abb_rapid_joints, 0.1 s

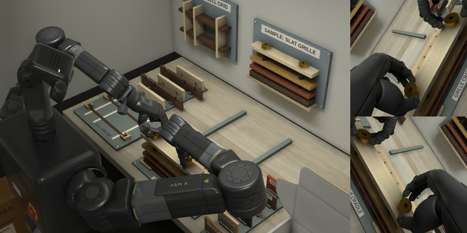R joints 109 46 -103 133 64 -62 65, 381 -81 1005, 0 0 -100, 86 52 0, 34, tips 15 23 125, 24 71 125, 6 71 126, -10 42 58, -22 40 52. L joints 106 48 -100 134 64 -64 63, 379 90 1004, 0 0 -100, -86 51 0, 23, tips 16 -27 124, 23 -65 126, 6 -65 125, -10 -40 65, -21 -39 58. Torso joints 298. Base. Camera -300 -1000 2040, 46 65 -61, 79 -61 -6
T_ROB_R: MoveAbsJ [109.0,45.8,-103.3,133.3,64.0,-62.2,65.3], vmax, fine, tool0;
T_ROB_R: g_MoveTo 33.5;
T_ROB_R: Set_thumb [14.6,22.7,124.5];
T_ROB_R: Set_index [23.8,71.1,124.9];
T_ROB_R: Set_middle [6.0,71.4,125.7];
T_ROB_R: Set_ring [-10.1,42.1,58.0];
T_ROB_R: Set_little [-21.7,40.3,52.1];
T_ROB_L: MoveAbsJ [106.1,48.1,-100.4,133.8,64.3,-63.7,63.1], vmax, fine, tool0;
T_ROB_L: g_MoveTo 22.6;
T_ROB_L: Set_thumb [15.8,-27.4,124.0];
T_ROB_L: Set_index [23.4,-65.2,125.5];
T_ROB_L: Set_middle [5.9,-64.7,125.2];
T_ROB_L: Set_ring [-10.0,-40.3,64.6];
T_ROB_L: Set_little [-21.2,-39.2,58.3];
Set_torso [298.1];
Set_base [0.0,0.0,0.0];

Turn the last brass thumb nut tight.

T_ROB_R: MoveAbsJ [109.9,48.7,-105.9,129.7,73.2,-50.7,42.1], vmax, fine, tool0;
T_ROB_R: g_MoveTo 35.4;
T_ROB_R: Set_thumb [14.5,21.5,124.5];
T_ROB_R: Set_index [23.8,72.1,124.9];
T_ROB_R: Set_middle [6.0,71.9,125.7];
T_ROB_R: Set_ring [-10.1,39.1,62.0];
T_ROB_R: Set_little [-20.9,39.5,56.0];
T_ROB_L: MoveAbsJ [106.5,51.1,-102.1,130.3,73.9,-53.2,39.7], vmax, fine, tool0;
T_ROB_L: g_MoveTo 7.0;
T_ROB_L: Set_thumb [16.6,-42.7,120.1];
T_ROB_L: Set_index [22.6,-56.5,123.4];
T_ROB_L: Set_middle [5.9,-56.7,122.2];
T_ROB_L: Set_ring [-10.0,-40.3,61.6];
T_ROB_L: Set_little [-20.2,-39.2,55.3];
Set_torso [300.0];
Set_base [-0.1,0.0,0.0];
